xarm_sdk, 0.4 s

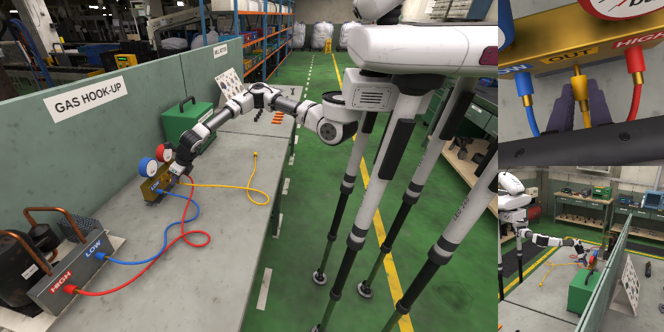R 847 119 69, 49 0 -87, -1 -100 0, 18. Base. Camera 349 778 637, 21 -81 -55, -97 -25 -2
arm.set_servo_cartesian([846.5, 119.4, 69.0, -179.9, -29.1, -0.7])
arm.set_gripper_position(136)
base.move(0.0, 0.0, 0.0)

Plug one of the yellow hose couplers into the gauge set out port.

arm.set_servo_cartesian([857.5, 119.1, 68.4, -179.9, -29.2, -0.8])
arm.set_gripper_position(0)
base.move(0.0, 0.1, 0.0)
